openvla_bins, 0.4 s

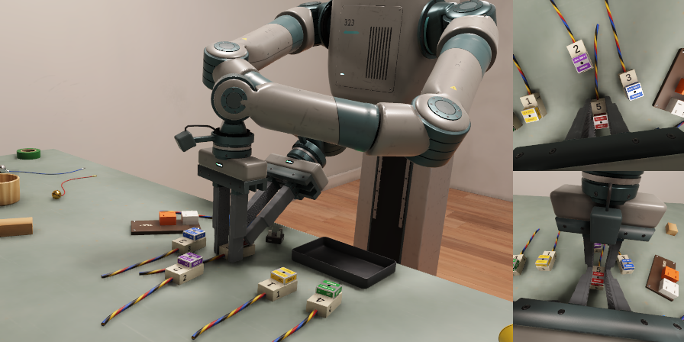R -23 105 934, -62 69 -38, -65 -18 74, 28. L -48 134 920, -5 97 25, -64 -22 74, 30. Camera 376, 5 -97 -25

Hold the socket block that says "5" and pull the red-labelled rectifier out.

130 127 126 143 125 140 0 128 128 128 129 128 128 0
